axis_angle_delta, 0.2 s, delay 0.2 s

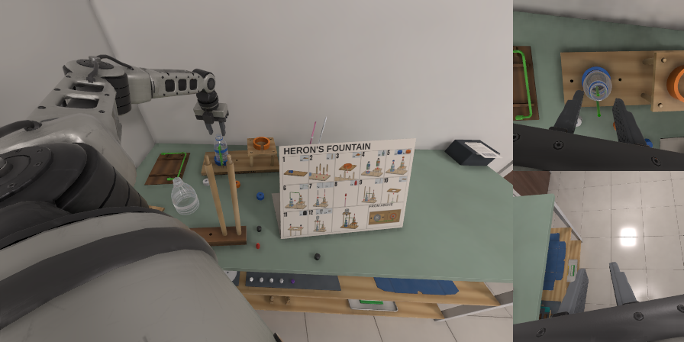R 338 -446 403, 47 -33 -82, -57 -82 0, 31. L 442 625 181, 16 12 -98, 57 -82 0, 42. Base. Head 45 43. Camera 99 59 573, 51 51 -69, 71 -71 0

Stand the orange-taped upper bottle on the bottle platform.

right position: 0.0 0.0 0.0
left position: -4.2 -4.4 2.2; rotation: 0.77 -0.62 -0.16 0.2
base: 0.0 0.0 0.0
head: -0.1 0.0
